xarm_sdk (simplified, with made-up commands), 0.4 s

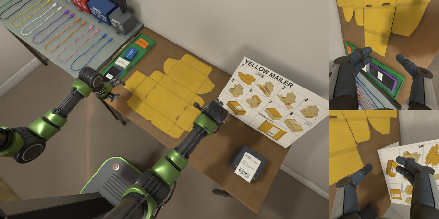R 696 -243 931, 72 4 -69, 69 -12 72, 52, tips 0 -35 146, 12 34 147, -12 34 147. L 521 225 876, 63 -3 -78, -78 -6 -63, 54, tips 0 36 146, 12 -35 147, -12 -35 147. Base. Camera 291 -267 1757, 29 24 -93, 59 -80 -2
right.set_servo_cartesian([696.2, -243.2, 931.0, 133.9, -6.9, 86.9])
right.set_gripper_position(351)
right.move_thumb(0.0, -35.0, 145.8)
right.move_index(11.5, 34.2, 146.8)
right.move_middle(-11.5, 34.2, 146.8)
left.set_servo_cartesian([520.9, 225.0, 876.3, -141.2, -3.6, -88.7])
left.set_gripper_position(363)
left.move_thumb(0.0, 36.0, 146.0)
left.move_index(11.5, -35.0, 147.0)
left.move_middle(-11.5, -35.0, 147.0)
base.move(0.0, 0.0, 0.0)

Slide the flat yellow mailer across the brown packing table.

right.set_servo_cartesian([721.2, -243.7, 897.3, 133.7, -7.1, 86.9])
right.set_gripper_position(244)
right.move_thumb(0.0, -27.0, 144.2)
right.move_index(11.5, 27.5, 146.1)
right.move_middle(-11.5, 27.6, 146.0)
left.set_servo_cartesian([637.3, 233.2, 868.8, -137.4, -5.4, -88.2])
left.set_gripper_position(275)
left.move_thumb(0.0, 28.0, 144.8)
left.move_index(11.5, -27.9, 146.1)
left.move_middle(-11.5, -27.9, 146.1)
base.move(0.0, -0.1, 0.0)
